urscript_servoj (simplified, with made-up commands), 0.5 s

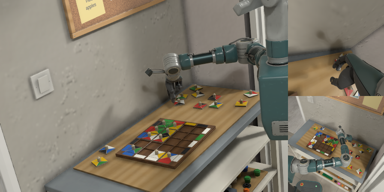R joints 66 72 -68 91 46 -89 91, 531 -507 904, 0 1 -100, 28 -96 -1, 27, tips 15 26 125, 24 68 126, 6 68 125, -10 40 66, -22 40 58. Torso joints 652. Base. Camera 43 1323 1691, 30 -88 -37, -95 -26 -16
servoj([1.1507, 1.2650, -1.1858, 1.5869, 0.8033, -1.5614, 1.5901])
rq_move(182)
set_thumb([0.015, 0.026, 0.125])
set_index([0.024, 0.068, 0.126])
set_middle([0.006, 0.068, 0.125])
set_ring([-0.010, 0.040, 0.066])
set_little([-0.022, 0.040, 0.058])
set_torso([0.652])
set_base([0.000, 0.000, 0.0000])

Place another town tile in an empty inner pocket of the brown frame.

servoj([1.1403, 1.2201, -1.1556, 1.3129, 0.7790, -1.5786, 1.6366])
rq_move(181)
set_index([0.024, 0.067, 0.125])
set_little([-0.021, 0.039, 0.059])
set_base([0.000, 0.000, 0.0002])
